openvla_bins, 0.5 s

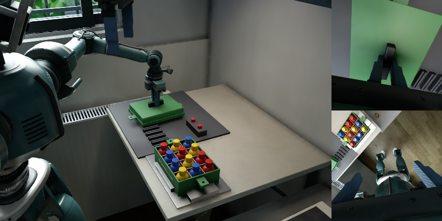R -92 -148 641, 1 87 49, -13 49 -86, 110. L -45 -36 1390, 0 87 50, 48 44 -76, 16. Base. Camera 1597, -1 -87 -49

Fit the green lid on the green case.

128 128 128 128 128 128 255 136 77 70 127 106 116 27 128 128 128
